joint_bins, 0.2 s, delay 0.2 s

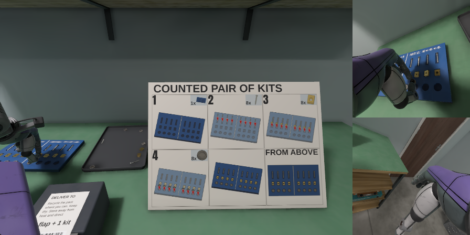R joints -52 63 134 130 106 -79 19, 332 -398 239, 18 0 -98, 98 0 18, 96, tips 15 -12 123, 21 106 124, 4 106 125, -13 107 122. L joints 96 141 -86 119 62 -45 74, 178 646 34, 1 3 -100, -29 -96 -4, 2, tips 18 -34 106, 19 -58 108, 6 -44 64, -10 -42 57. Torso joints 257. Base. Head 45 27. Camera 194 65 369, 63 63 -45, 71 -71 0

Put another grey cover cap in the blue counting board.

128 128 128 128 128 128 128 255 128 128 128 128 128 128 128 128 128 128 128 128 128 128 128 128 128 128 128 0 128 128 128 128 128 128 128 128 128 128 128 128 128 128 128 128 128 128
